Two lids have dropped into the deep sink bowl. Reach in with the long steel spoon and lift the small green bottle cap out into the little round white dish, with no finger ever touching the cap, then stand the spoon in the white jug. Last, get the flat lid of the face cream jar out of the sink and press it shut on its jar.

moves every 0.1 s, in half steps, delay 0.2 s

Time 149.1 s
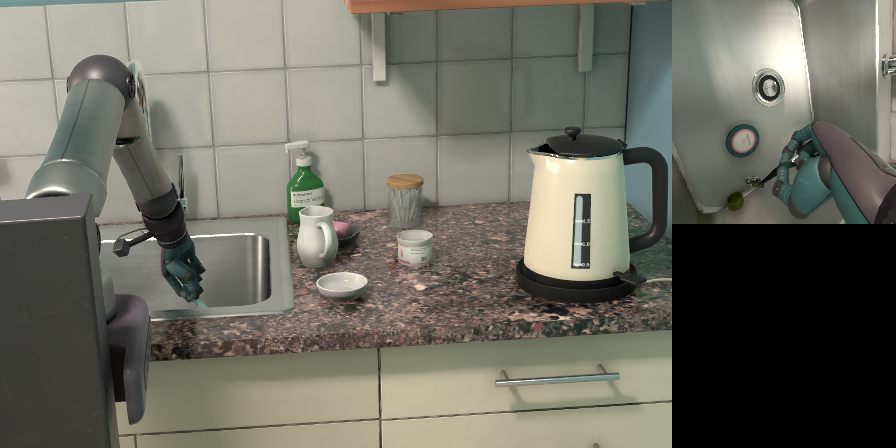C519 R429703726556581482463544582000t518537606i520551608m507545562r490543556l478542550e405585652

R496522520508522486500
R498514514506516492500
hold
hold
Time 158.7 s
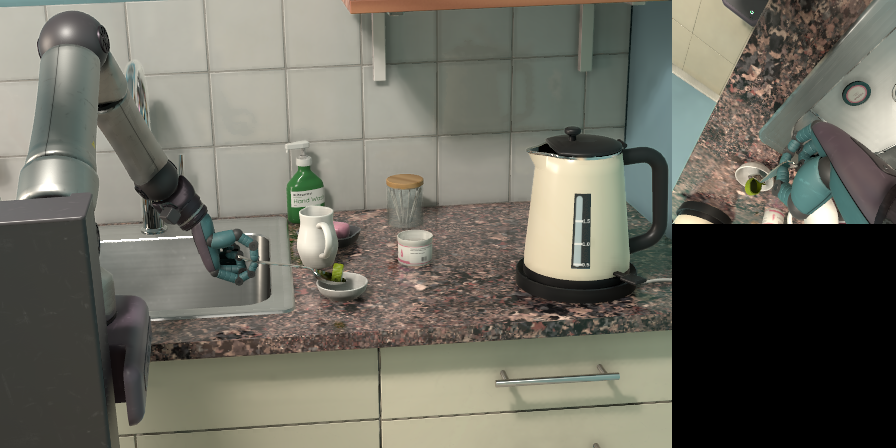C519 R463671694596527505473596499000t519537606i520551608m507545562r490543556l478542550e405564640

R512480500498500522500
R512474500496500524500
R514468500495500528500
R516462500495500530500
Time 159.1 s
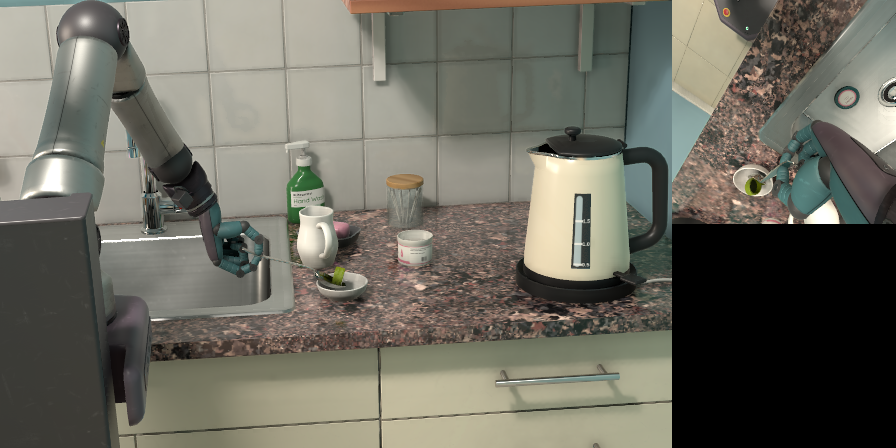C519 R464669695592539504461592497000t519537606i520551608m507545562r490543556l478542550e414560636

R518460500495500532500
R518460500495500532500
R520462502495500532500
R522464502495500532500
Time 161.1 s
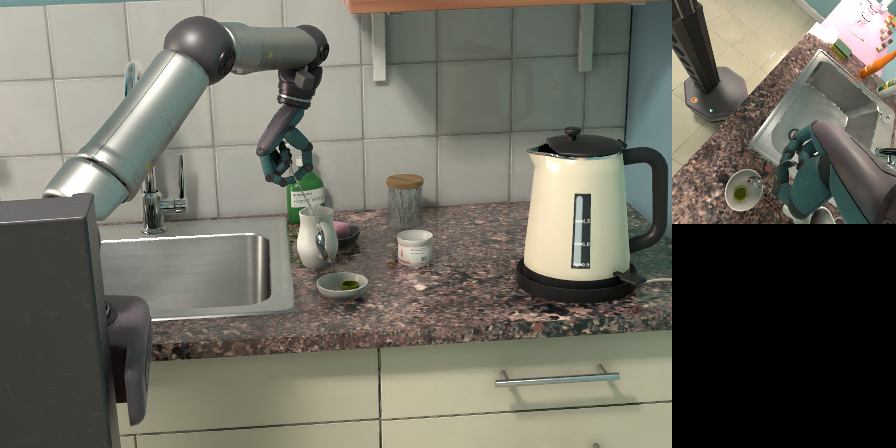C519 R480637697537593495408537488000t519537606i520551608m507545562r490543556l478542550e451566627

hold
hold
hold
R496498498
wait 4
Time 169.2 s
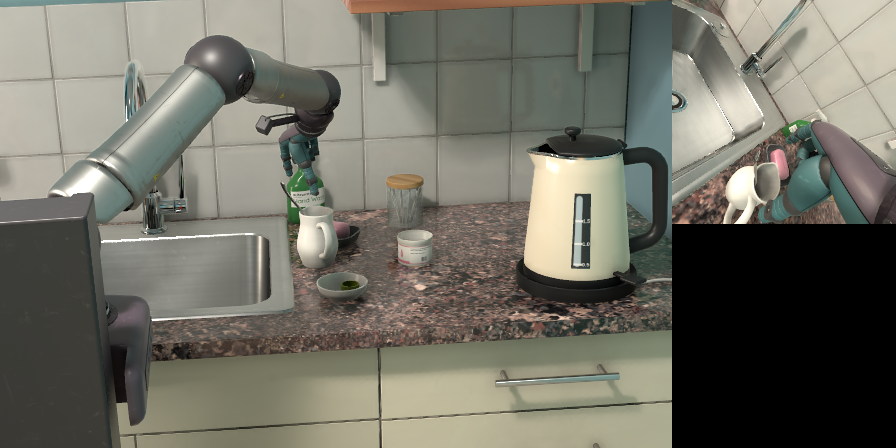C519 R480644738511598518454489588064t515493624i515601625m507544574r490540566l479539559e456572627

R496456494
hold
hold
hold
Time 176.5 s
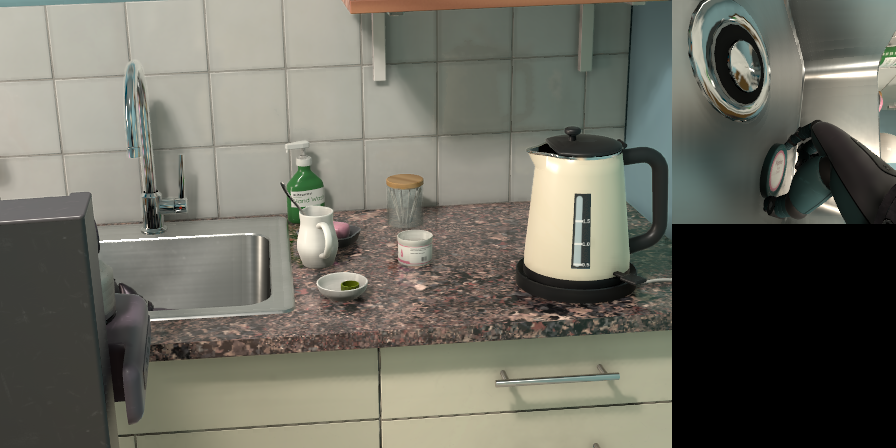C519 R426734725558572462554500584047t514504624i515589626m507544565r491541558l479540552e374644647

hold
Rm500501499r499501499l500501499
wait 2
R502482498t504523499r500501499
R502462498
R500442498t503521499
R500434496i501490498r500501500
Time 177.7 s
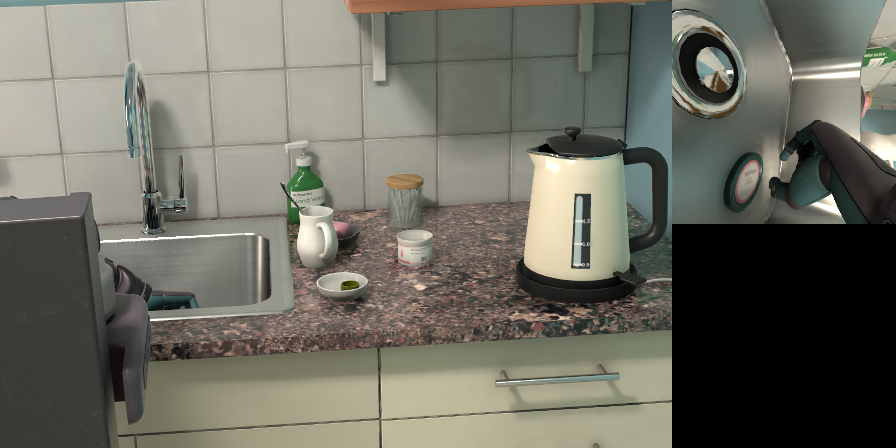C519 R426722725558572462554500584013t516527623i516567624m507545563r490543556l478542551e367633647

Rt499485493i499513493
Rt499496493i499501492
Rt500503491i500496493
Rt501505491i501496493
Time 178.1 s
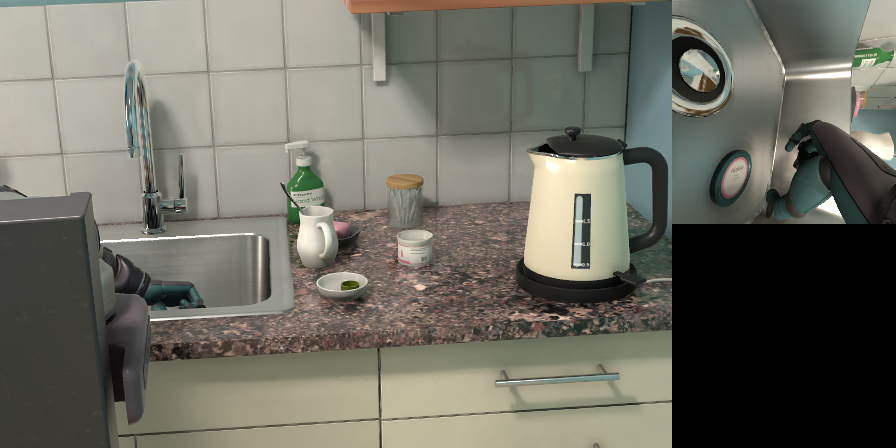C519 R426719725558572462554500584038t515510617i515583616m507544574r490540565l479539559e366631647

Rt501507492i501496496
Ri501496498
Rt500505498i500496499
Rt500505500i500495500
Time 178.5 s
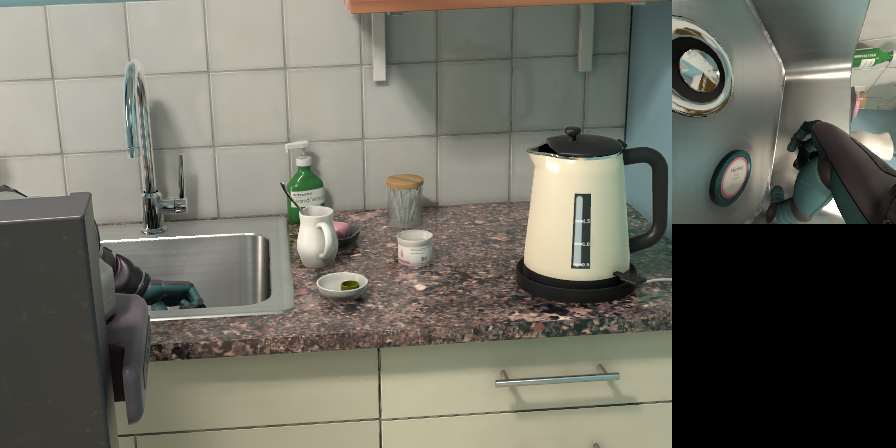C519 R426719725558572462554500584029t516516607i516577608m507544574r490540566l479539560e366631647

Ri501495500
Rt501503500i501495500
Rt501502500i501495500
Ri500495500
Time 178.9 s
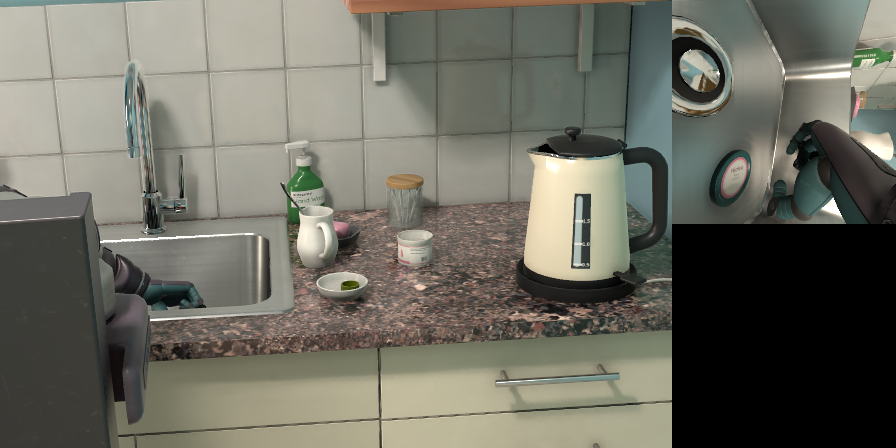C519 R426719725558572462554500584021t516521607i517571607m507544574r490540566l479539560e366631647

Rt500503500i500495500
Rt500504500i500495500
Rt500504500i500495500
Rt501504500i501495500
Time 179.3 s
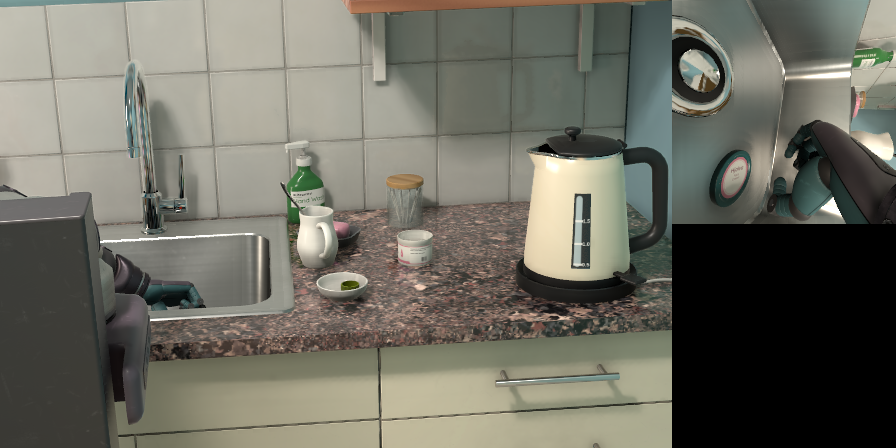C519 R426719725558572462554500584015t517524607i517565608m507544574r490540566l479539560e366631647

Rt501504500i501495500
Rt500504500i500495500
Rt500504500i500495500
Rt500504500i501495500
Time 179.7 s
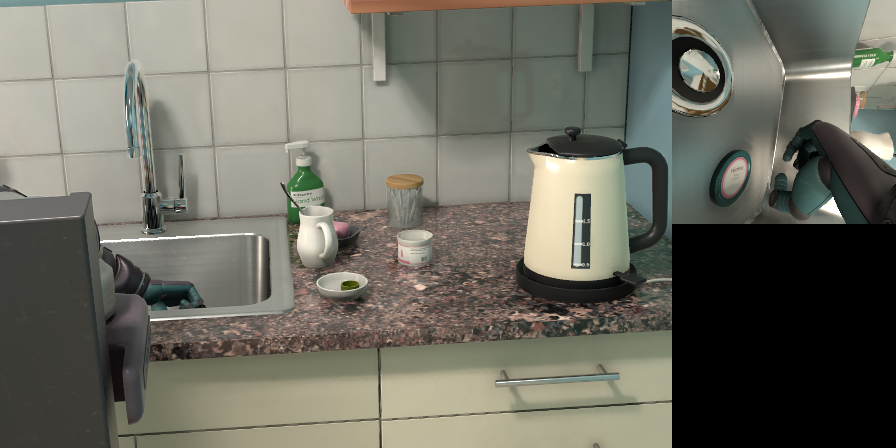C519 R426719725558572462554500584007t518529607i519559608m507544574r490540566l479539560e366631647

Rt500504500i501495500
Rt500504500i501495500
Rt500504500i500497500
Ri500499501
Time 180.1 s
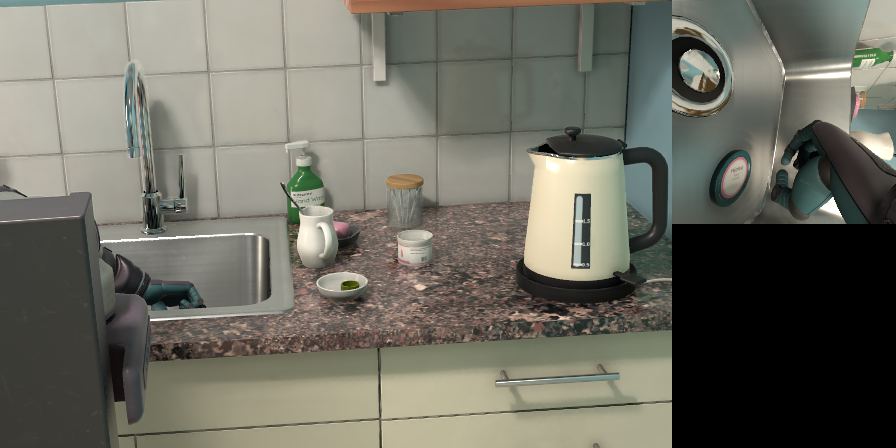C519 R426719725558572462554500584000t517534607i519553608m507544574r490540566l479539560e366631647

Rt500497505i498508508
Rt500482515i496526517
Rt499464517i496544515
Rt498462511i498541507
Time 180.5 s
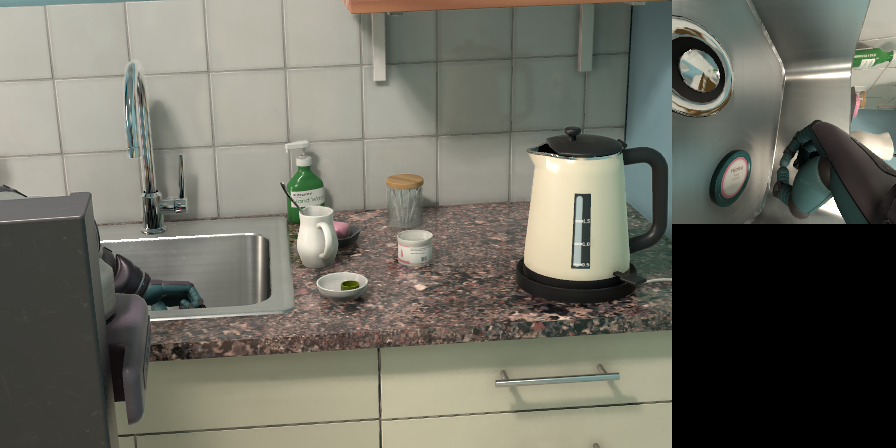C519 R426719725558572462554500584000t518535610i518556614m507544574r490540566l479539560e366631647

Rt500472503
Rt499485499i501511498
Rt499492498i500505498
hold
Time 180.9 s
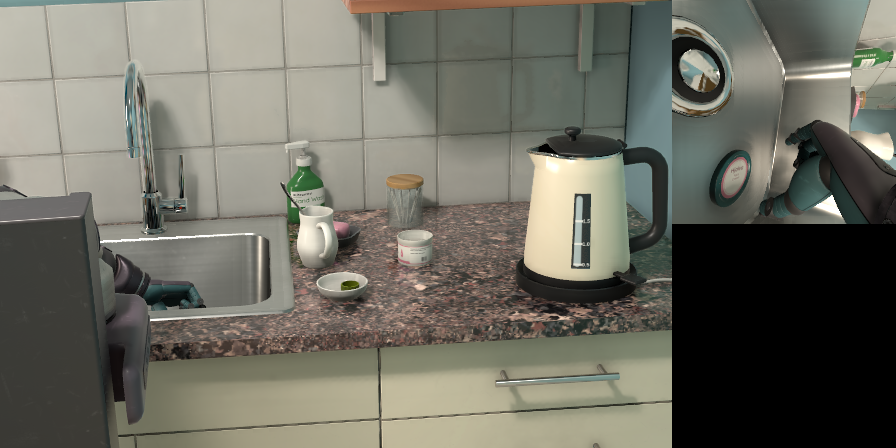C519 R426719725558572462554500584064t517493625i515602625m507544574r490540566l479539560e366631647

hold
R498516490500504500500t500504501i500499500
R492534480500508500500i500499500
R489552474500512500500t500504501
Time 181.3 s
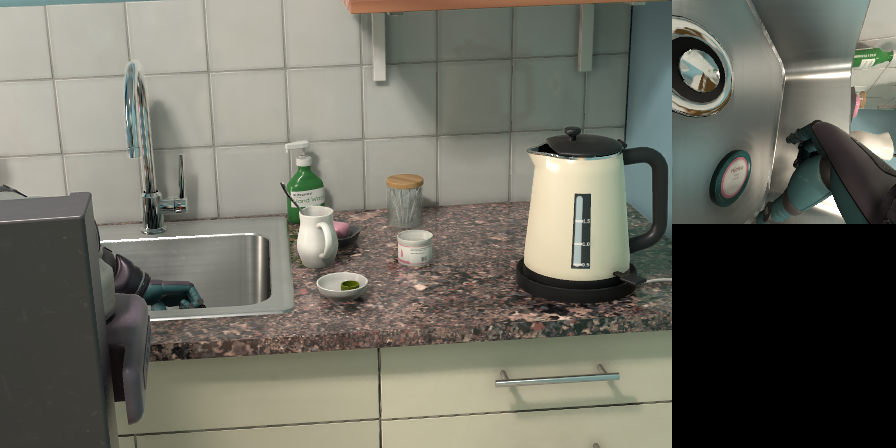C519 R426719725558572462554500584069t515488623i515601625m507544574r490540566l479539560e366632647

R489556472500514500500
R492550476
R496540484502508502500
R498530490
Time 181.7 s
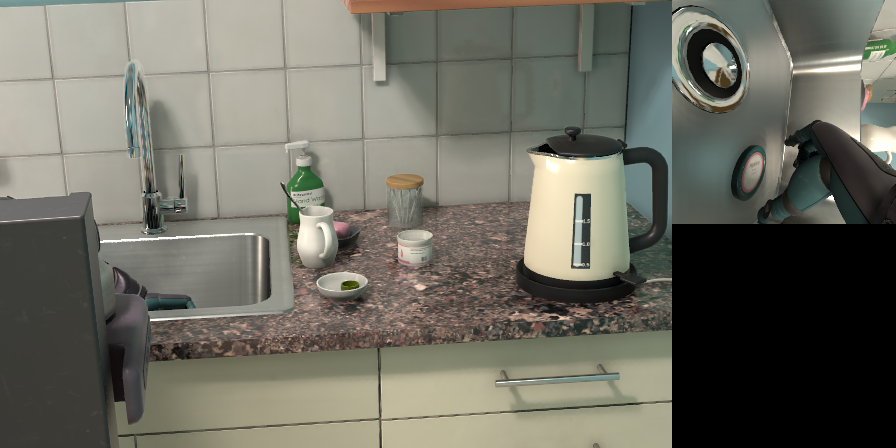C519 R424727721556572458560500580062t516493624i515596626m507544574r490540566l479539560e368639646

R500526494
R500524496500500500500
R502522498
R502516498
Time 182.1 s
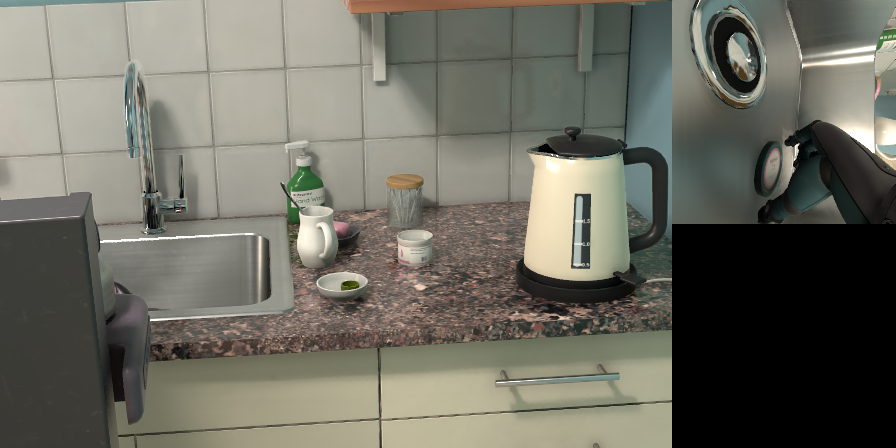C519 R423733719554572457562500579062t515493624i515596626m507544574r490540566l479539560e371643646

hold
R502504498i500505498
Ri501506498
Ri501507498
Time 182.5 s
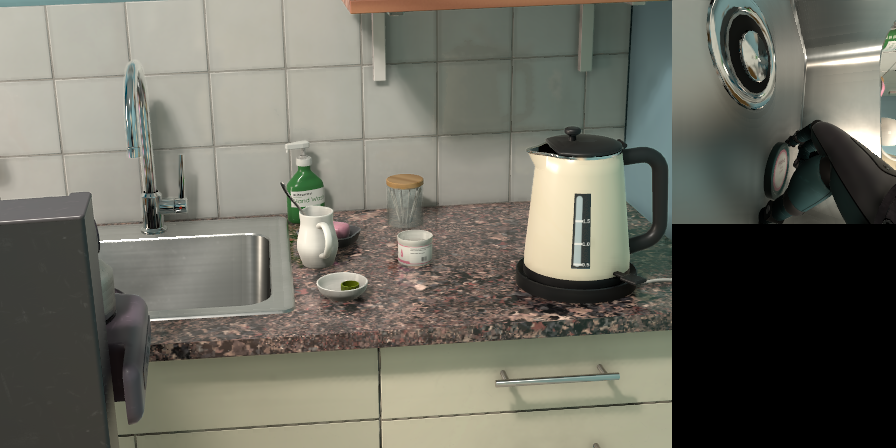C519 R423735719555572457562500579062t514492624i514596626m507544574r490540566l479539560e372644646

Ri502508498
Rt502506501i501501499
hold
Ri501495500
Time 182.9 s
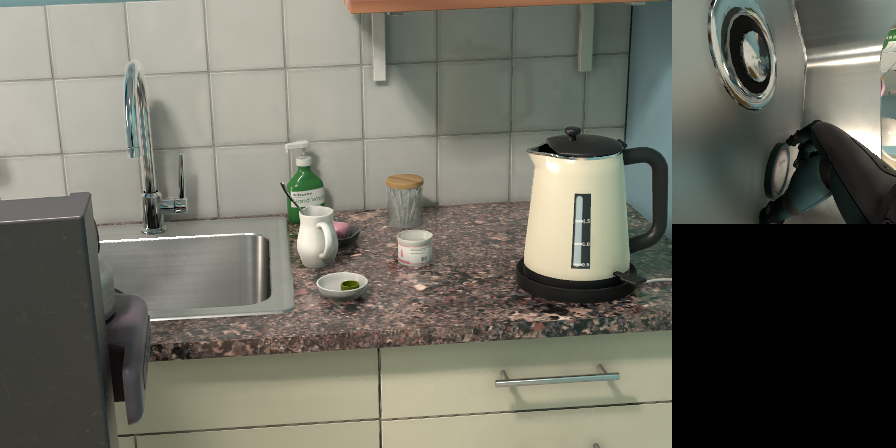C519 R423735719555572457562500579065t513492624i514600625m507544574r490540566l479539560e372645646

Rt502505500i501493500
Rt502505500i501492501
Rt502505500i501492501
Rt502507501i501492501
Rt502507501
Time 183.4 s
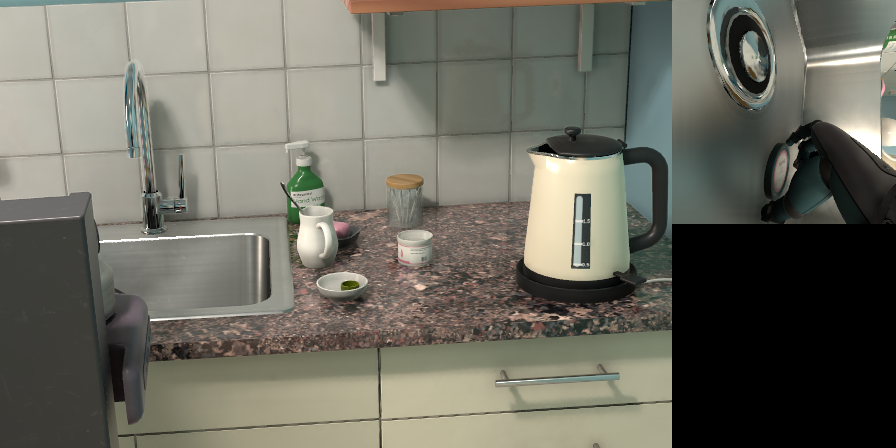C519 R423735720555572457562500579057t513497624i514595625m507544574r490540566l479539560e372645646

Ri502493501
Rt503505500i502494500
Rt503500500i502498500
Rt503507501i502492501m500500499l500501499
Rt503516501i502484501m500500497r500500497l500500498
Rt503522500i502478500l501500497
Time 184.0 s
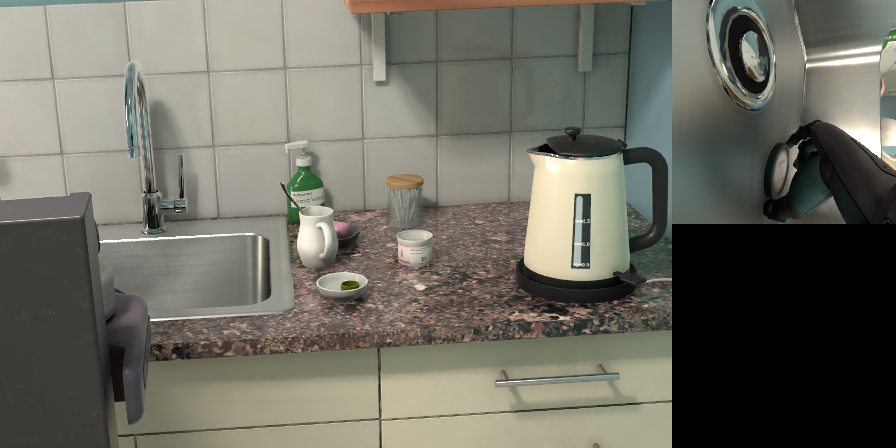C519 R424735720555572458562499579052t512501624i514591625m507544574r490540566l479539559e372645646

Rm500500497r500500497l501501497
Rt504522499i503477499m500500497r500500497l501501497
Rm500500497r500500497
Rm500500497r500500497l500500498
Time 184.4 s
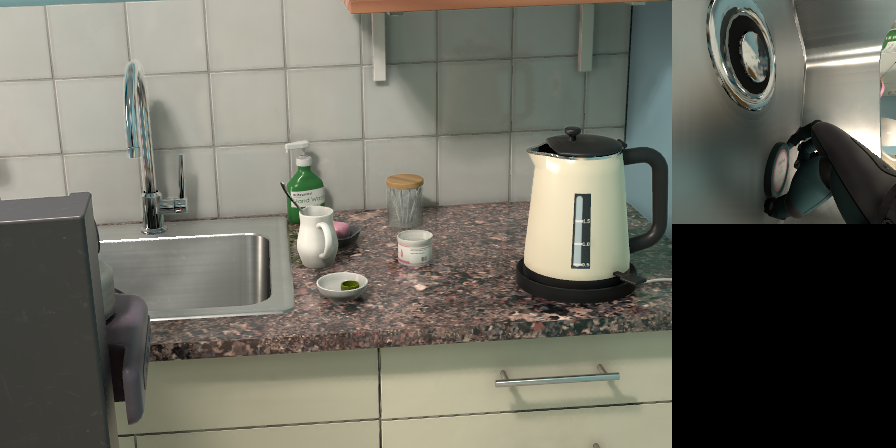C519 R423735720555572458562499579048t512503624i513590625m507544570r490540562l479540556e372645646

hold
Rm500500497r500501497l500500498
hold
Rm500500497l500501498
hold
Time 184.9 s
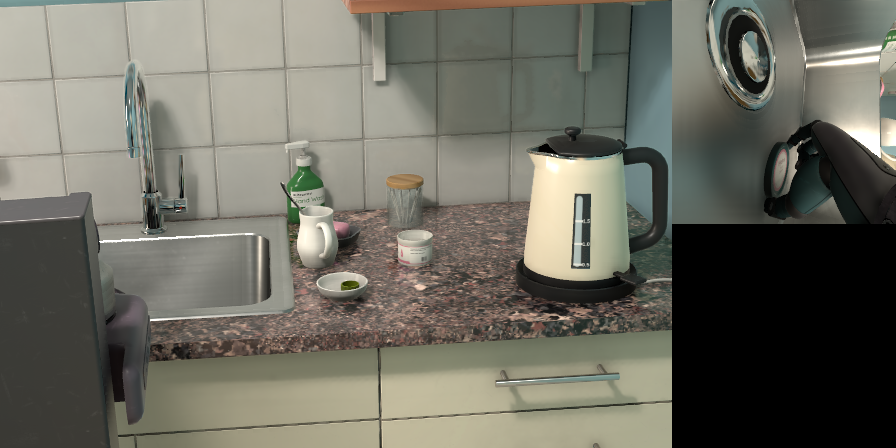C519 R423735720555572458562499579048t512504624i514590625m507544565r490541558l479540553e372645646

Rm500501498r500501499
hold
Rr500501499l500501499
R502500496
R502484496
R502466496r499501499
R500442498
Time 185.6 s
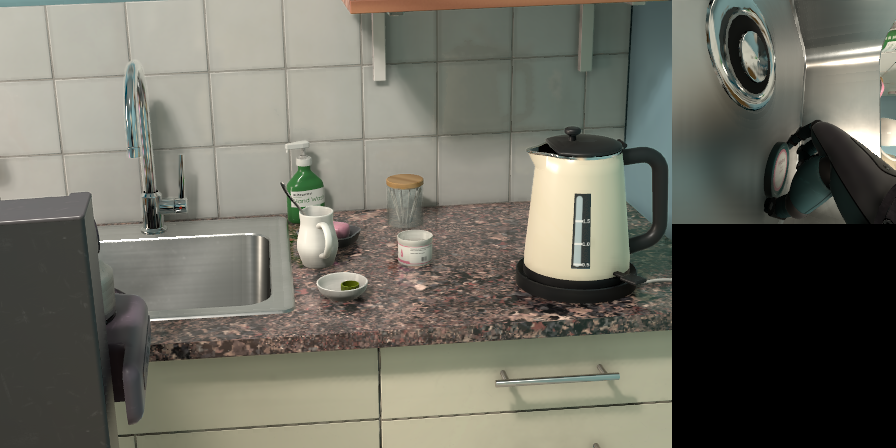C519 R424735720555572458562499579048t513504624i514590625m507545563r490542556l478542551e372644646

R500430498
R500434498
R502446496t500521499
R502466496
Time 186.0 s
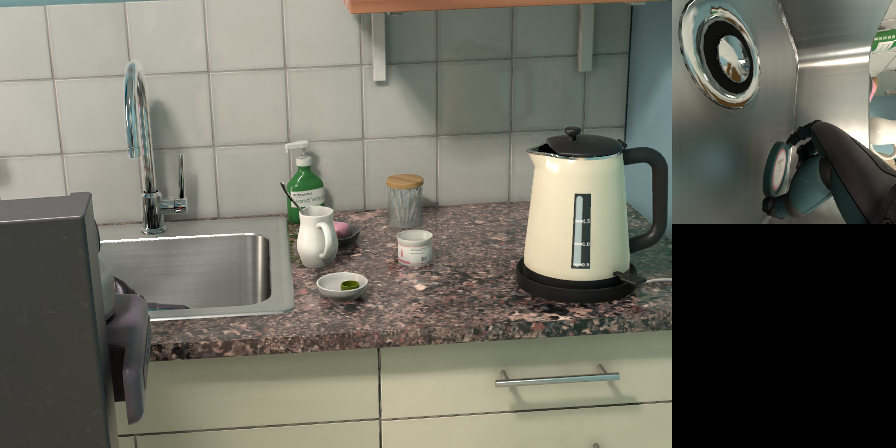C519 R423726719555572458562500579049t515504624i515590625m507545563r490543556l478542551e366635646

hold
hold
hold
R506476496500498500500
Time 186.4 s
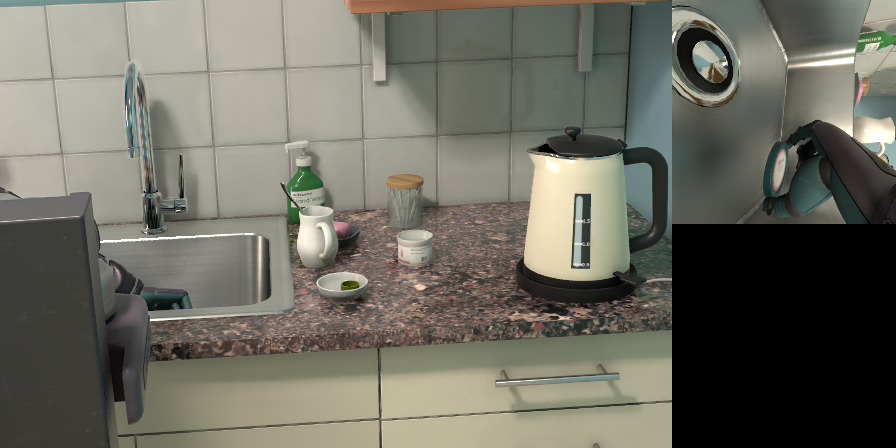C519 R423721719555572457562500579049t514504624i515590625m507545563r490543556l478542551e364632646

R510450492500496500500
R514416488500494500500
R516394482500492500500
R520380480500490500500
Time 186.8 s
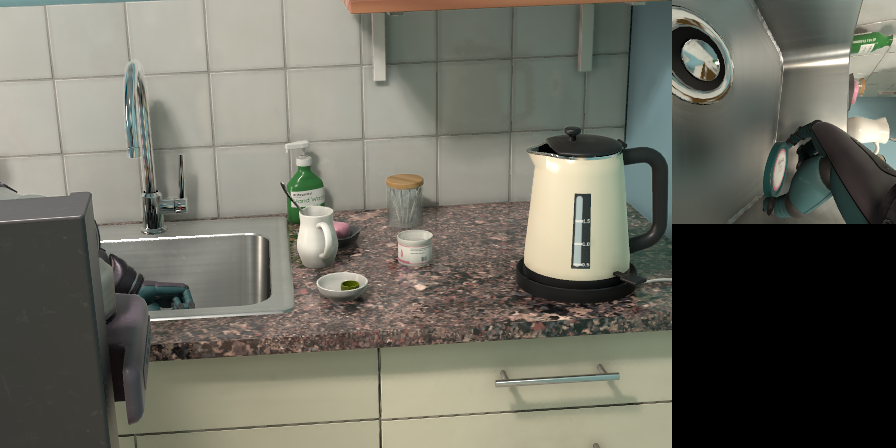C519 R425714719556572458560500580049t514504624i515590625m507545563r490543556l478542551e361626645

R522374478500488500500
R526376479500488498500
R534382477500486498500
R545392475500484498500
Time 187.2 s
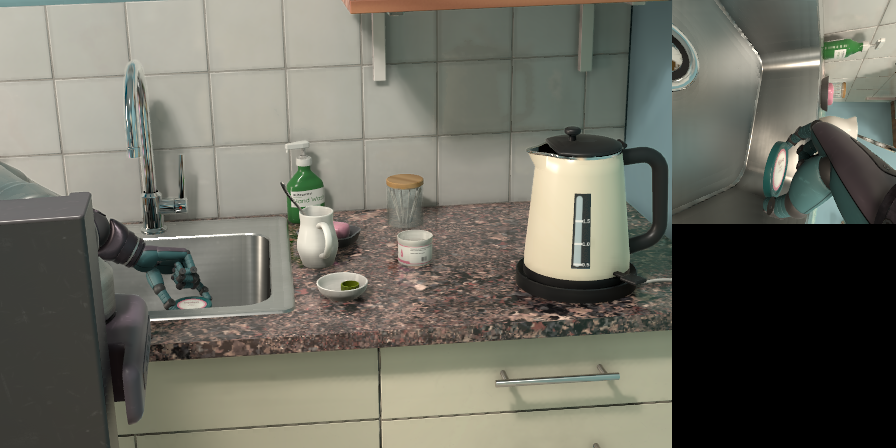C519 R428694716558572462555500584048t514504624i515590625m507545563r490543556l478542551e355608641

R555402471500482500500
R567414467500480500500
R579426466500478498500
R593438462500476498500
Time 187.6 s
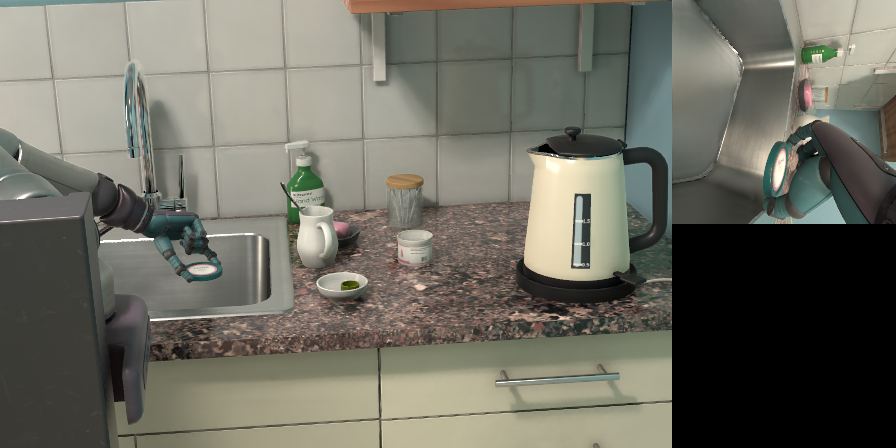C519 R436676712562572469546499589048t514504624i515590625m507545563r490543556l478542551e355592637

R603450460500474498500
R613458460500472498500
R617466462500470498500
R621472468500468498500
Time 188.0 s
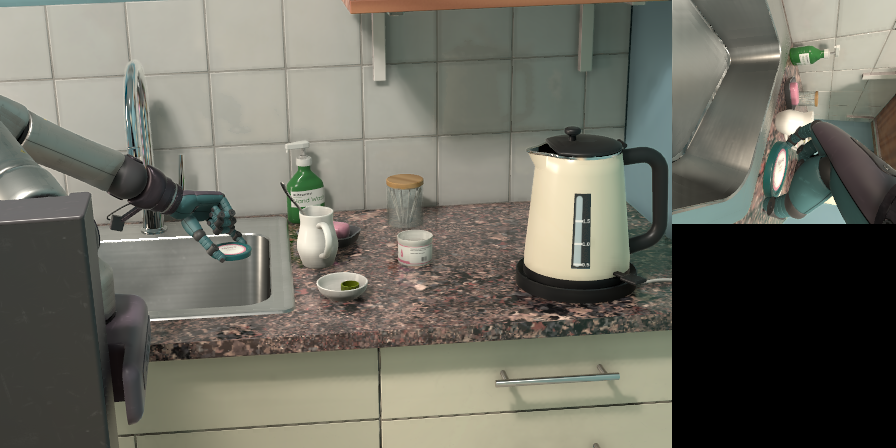C519 R453667706567571478532499595048t514504624i515590625m507545563r490543556l478542551e360582636

R625478477500468500500
R624482487502470500500
R626484495502470500500
R626486505502470498500
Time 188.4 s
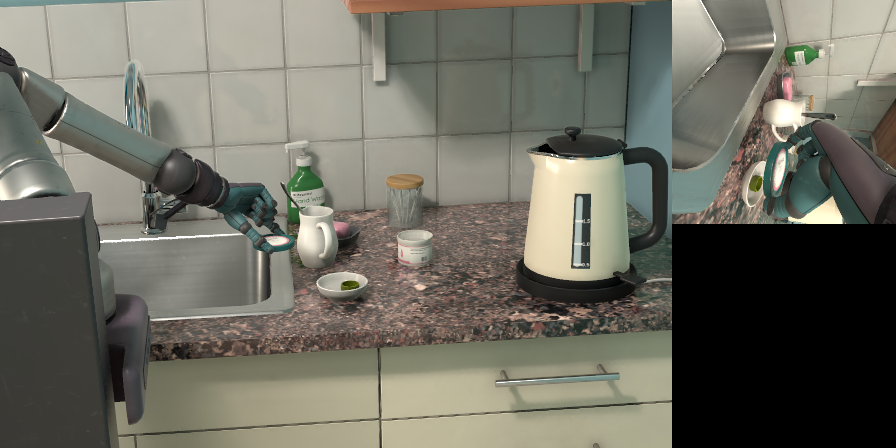C519 R473663703570571490514499599048t514504624i515590625m507545563r490543556l478542551e375574640

R626488513500470498500
R626492521500470498500
R627492529502472500500
R627494533502472500500
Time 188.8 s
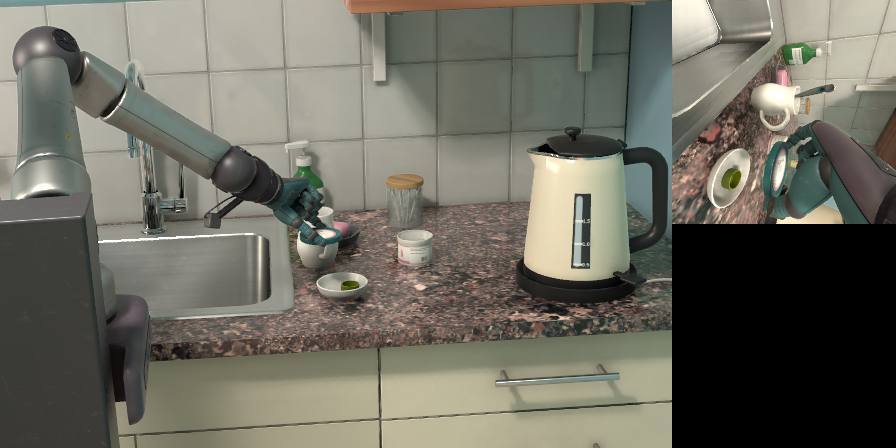C519 R494661705572570503497499600048t514504624i515590625m507545563r490543556l478542551e399569644

R623496537502472500500
R613500544502474498500e630534497
R599502554502478498500e612550502
R583508568500482498500e592564508
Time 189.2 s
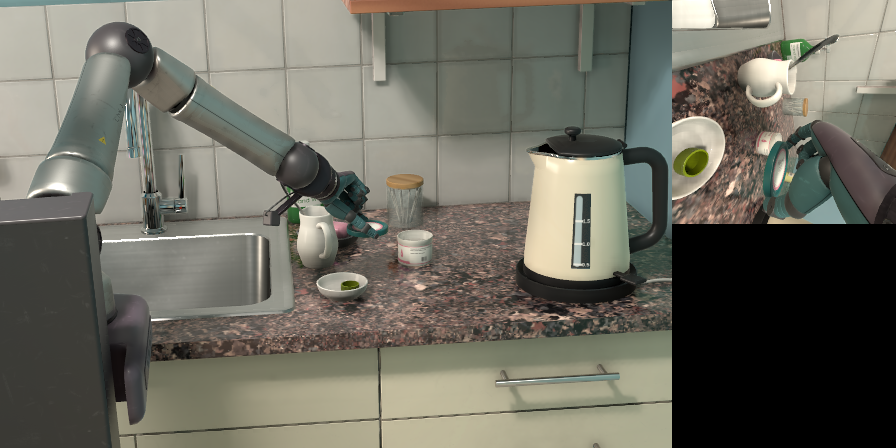C519 R515661712570570514481499598048t514504624i515590625m507545563r490543556l478542551e425571643

R566512577500486500500e578576512
R554516589502490500500e564592517
R544518597502492500500
R536522597
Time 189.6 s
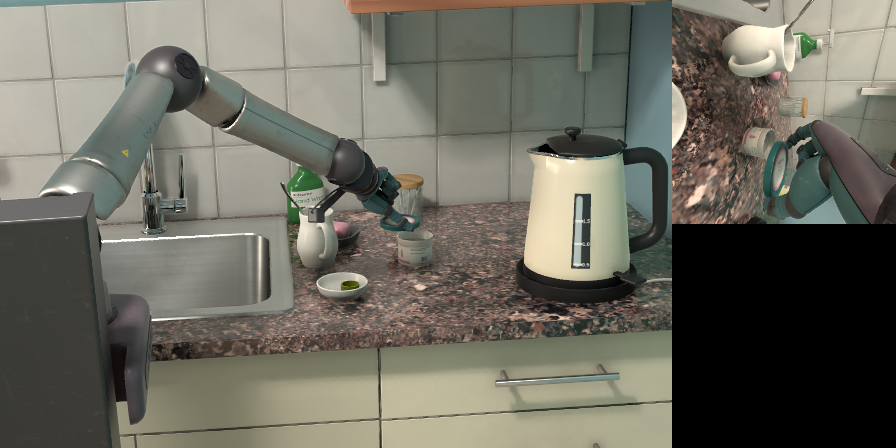C519 R528663725569569521472499596048t514504624i515590625m507545563r490543556l478542551e439583645

R528528589
R517536568502498498500
R505540548
R497528526502498500500
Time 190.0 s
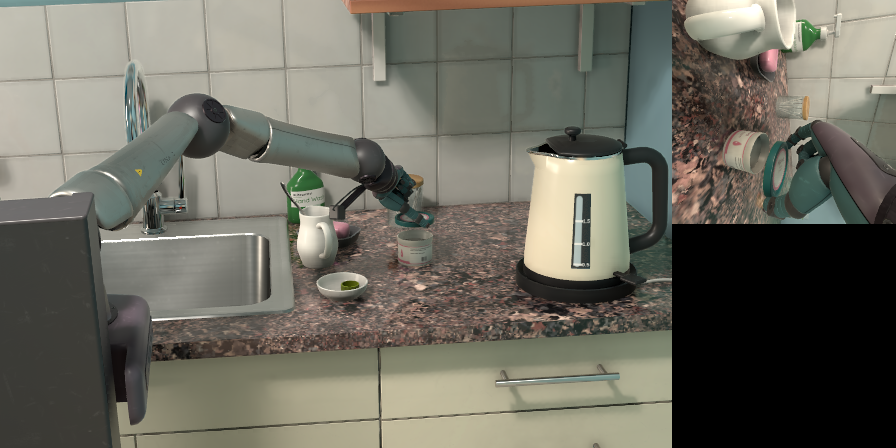C519 R535668740568569522470499595048t514504624i515590625m507545563r490543556l478542551e447603647

R496514512
hold
hold
hold
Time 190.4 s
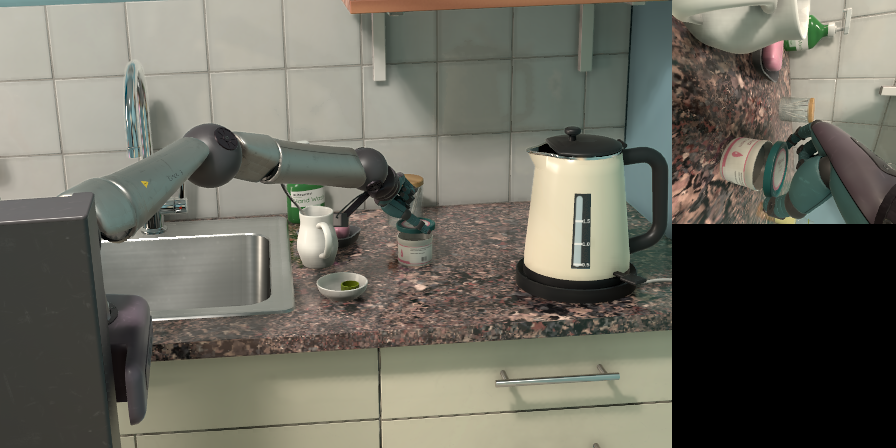C519 R535672744568569523469498595048t514504624i515590625m507545563r490543556l478542551e449610647

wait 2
R496498496
R494496496
R492496496
hold
